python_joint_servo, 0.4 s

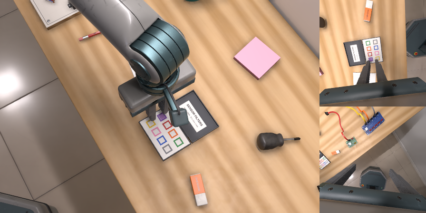R joints 106 0 -76 72 -79 108 -104, 595 94 1041, 0 0 -100, 0 -100 0, 128. L joints -30 112 21 111 104 -73 -17, 487 508 852, 0 0 -100, -71 -70 0, 19. Torso joints 555. Camera 540 273 1561, -7 33 -94, 97 23 1
right.servo_j([1.844, 0.002, -1.327, 1.257, -1.377, 1.880, -1.822])
right.gripper.move(0.128)
left.servo_j([-0.530, 1.951, 0.369, 1.938, 1.814, -1.281, -0.296])
left.gripper.move(0.019)
torso.move(0.555)

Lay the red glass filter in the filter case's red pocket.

left.servo_j([-0.428, 1.845, 0.317, 1.789, 1.787, -1.398, -0.519])
